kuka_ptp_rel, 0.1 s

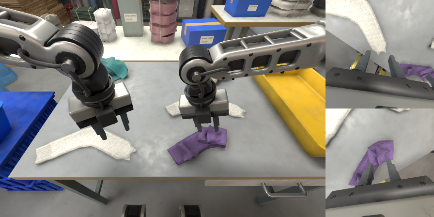R joints 98 27 -105 114 -86 97 -85, 349 -132 810, -6 -34 -94, -15 -93 34, 36. L joints 116 39 -114 130 -78 72 -68, 315 124 847, 0 0 -100, 46 -89 0, 49. Torso joints 285. Base. Head 0 49. Camera 118 0 1155, 66 0 -75, 0 -100 0

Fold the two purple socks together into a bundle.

R: PTP_REL {A1 0.23, A2 3.77, A3 1.24, A4 1.95, A5 -0.14, A6 -1.83, A7 -0.95}
